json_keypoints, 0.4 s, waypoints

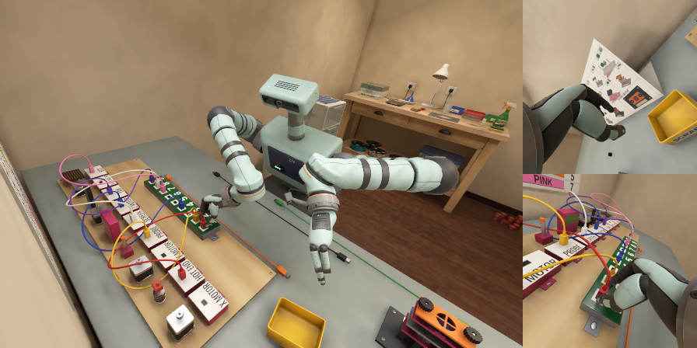R 586 18 52, 37 -2 -93, -2 -100 1, 5, tips 14 26 104, 14 49 105, 6 38 52. L 582 389 180, 9 42 -90, -87 -40 -27, 18, tips 13 -18 104, 13 -60 105, 6 -37 62. Base. Camera 912 465 565, -68 -53 -51, -66 74 12
{"right": {"points": [541.4, 20.5, 163.8, 586.3, 30.2, 52.3, 585.7, 5.7, 52.6], "thumb": [13.9, 26.1, 104.3], "index": [13.7, 48.7, 104.8], "middle": [5.5, 37.8, 52.3]}, "left": {"points": [571.2, 338.4, 288.7, 565.3, 381.4, 175.3, 598.1, 396.6, 185.6], "thumb": [12.6, -18.2, 104.4], "index": [12.7, -60.1, 105.4], "middle": [5.7, -36.7, 62.2]}, "base": [0.0, 0.0, 0.000]}

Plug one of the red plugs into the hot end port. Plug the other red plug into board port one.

{"right": {"points": [541.3, 20.2, 169.5, 586.4, 27.6, 58.1, 585.9, 7.6, 58.4], "thumb": [14.3, 34.9, 102.3], "index": [14.7, 42.3, 103.0], "middle": [5.5, 37.8, 52.0]}, "left": {"points": [570.9, 338.2, 288.8, 565.2, 381.3, 175.5, 597.8, 396.4, 185.7], "thumb": [12.8, -17.5, 104.4], "index": [12.7, -59.9, 105.4], "middle": [5.6, -36.8, 62.4]}, "base": [0.2, 0.1, 0.000]}
